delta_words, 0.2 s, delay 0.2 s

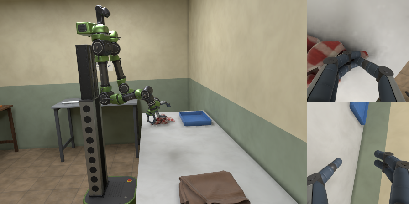R 79 434 1671, 73 47 49, 39 -88 26, 71, tips 0 -44 146, 12 44 146, -12 44 146. L -44 694 2196, 9 100 2, -97 10 -23, 0, tips 0 0 140, 12 -3 143, -12 -3 143. Base. Camera 709, -1 21 98, 100 4 0

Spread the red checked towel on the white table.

R right 0 close 1t500500500i500500500m500500500 L right 1 up 3 ccw 3t500496499i500504498m500504498 B500500500
